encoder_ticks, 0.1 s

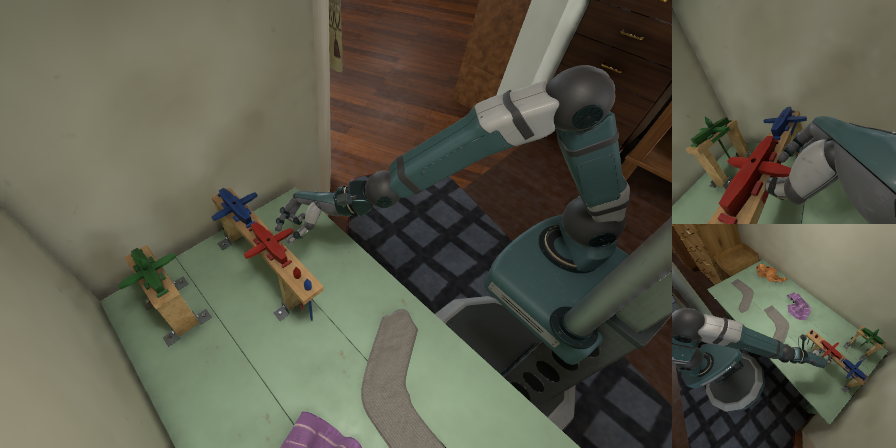R joints -51 25 109 -16 68, 447 544 184, -6 82 -57, 100 7 -1, 16, tips 15 25 124, 15 68 125, 7 44 68. Torso joints 492. Base. Camera -32 755 854, 50 -37 -78, -59 -81 0
1464,2331,3286,1864,2817,16,15,25,124,15,68,125,7,44,68,492,0,0,2048

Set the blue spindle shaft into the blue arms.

1465,2324,3283,1874,2817,22,15,20,124,15,73,126,6,44,72,492,0,0,2048
